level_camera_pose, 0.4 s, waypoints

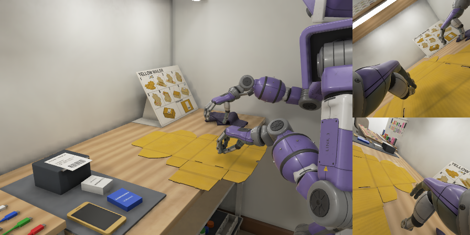R 190 375 1245, -22 97 -9, -97 -23 -13, 67, tips 15 5 124, 21 88 125, 4 88 125, -12 89 121. L 175 389 914, -42 85 32, 69 53 -50, 0, tips 13 -43 123, 22 -51 126, 4 -50 125, -12 -51 122. Base. Camera 1214, 0 28 96, 100 0 0
R547594561478597491403477487067t500500500i500500500m500500500r500500500 L544597478458585532569553450000t500500500i500500500m500500500r500500500 B500500500

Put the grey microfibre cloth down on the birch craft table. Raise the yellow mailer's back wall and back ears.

R541595569466592483416462461067r500499501 L564599489447573544556569454000i500502499m500501500r500499500
